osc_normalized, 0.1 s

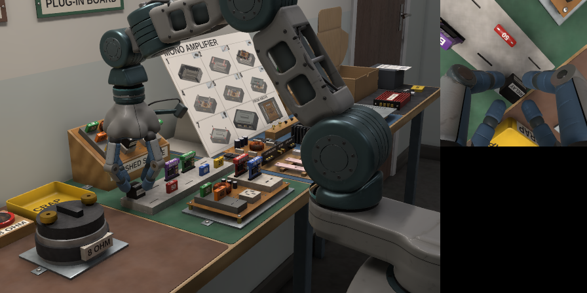R 645 -60 54, 0 1 -100, 10 100 0, 38, tips 0 -28 157, 28 0 158, 0 29 157, -28 0 157. Base. Camera 12 727 450, 46 -83 -32, -88 -48 -2

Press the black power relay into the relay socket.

[-0.002, 0.001, -0.020, 0.000, 0.000, 0.000, 0.53, 0.000, 0.000, 0.000, 0.000, 0.000, 0.000, 0.000, 0.000, 0.000, 0.000, 0.000, 0.000, 0.000, 0.000, 0.000]
